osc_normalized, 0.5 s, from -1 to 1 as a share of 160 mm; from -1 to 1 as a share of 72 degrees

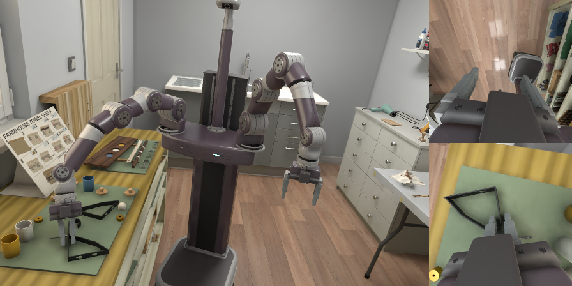R 646 -287 27, 38 32 -86, 64 -77 -1, 20. L 338 415 206, 0 0 -100, 0 -100 0, 94. Base. Camera 1317 332 739, -90 -22 -37, -27 96 10

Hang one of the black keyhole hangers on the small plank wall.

[0.001, 0.000, 0.023, 0.000, 0.000, 0.000, 1.00, 0.000, 0.000, 0.000, 0.000, 0.000, 0.000, -1.00, 0.000, 0.000, 0.000]
